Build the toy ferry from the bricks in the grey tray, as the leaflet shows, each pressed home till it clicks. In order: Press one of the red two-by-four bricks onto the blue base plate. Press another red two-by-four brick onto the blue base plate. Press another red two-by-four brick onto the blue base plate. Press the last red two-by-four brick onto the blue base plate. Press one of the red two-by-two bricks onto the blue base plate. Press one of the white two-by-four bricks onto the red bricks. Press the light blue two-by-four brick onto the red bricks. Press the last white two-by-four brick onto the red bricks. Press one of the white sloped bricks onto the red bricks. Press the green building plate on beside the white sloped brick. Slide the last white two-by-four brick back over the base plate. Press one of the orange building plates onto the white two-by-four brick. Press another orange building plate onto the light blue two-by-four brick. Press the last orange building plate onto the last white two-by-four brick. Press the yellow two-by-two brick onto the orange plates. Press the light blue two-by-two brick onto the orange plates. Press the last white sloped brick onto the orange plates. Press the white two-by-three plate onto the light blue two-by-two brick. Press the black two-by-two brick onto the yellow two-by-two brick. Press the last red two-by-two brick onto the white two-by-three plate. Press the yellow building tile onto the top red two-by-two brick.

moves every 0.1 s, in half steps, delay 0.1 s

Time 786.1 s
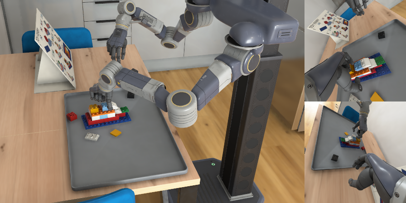C533 R462688634500600500465500406039t515519624i524573625m506574625r490540566l479539560e523682687 L452702556500600500553500415028t516483607i516423607m507457573r490460563l478460557e522654484

L483502460499466502500r500500502l501500501
L484502463499466502500r500500502e513490484
L484502463500466500500e509486487
L482502462500466500500l500501501
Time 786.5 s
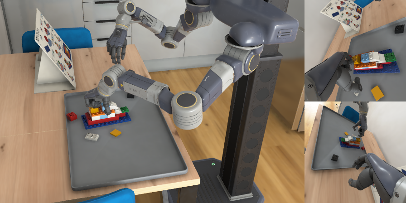C533 R462688634500600500465500406039t515519624i524573625m506574625r490540566l479539560e523682687 L448702548500600500574500432028t516483607i516423607m507457574r490460565l479460559e526652480

L483502460500466500500
L485502461500466500500
L484504463499466502500
L484508463499464502500
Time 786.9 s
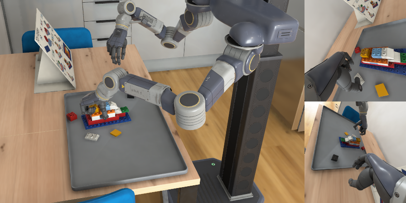C533 R462688634500600500465500406039t515519624i524573625m506574625r490540566l479539560e523682687 L444703539500600500589500454028t516483607i516423607m507457574r490460566l478461559e527651478

L486514464500466500500
L489534473500474500500e501510503
L492552483500484500500e500520507
L498550492500492500500e502524508
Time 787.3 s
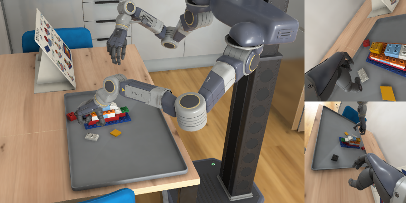C533 R462688634500600500465500406039t515519624i524573625m506574625r490540566l479539560e523682687 L441709533500600500597500475028t516483607i516423607m507457574r490460566l478461559e528652477

L502538497e501518506
L503520499
hold
hold
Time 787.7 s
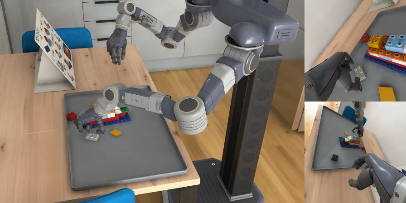C533 R461688634500600500465500406039t515519624i524573625m506574625r490540566l479539560e523682687 L440716532500600500597500477028t516483607i516423607m507457574r490460566l478461559e528656479

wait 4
L504504498
L505508496
L505514496
L504520498
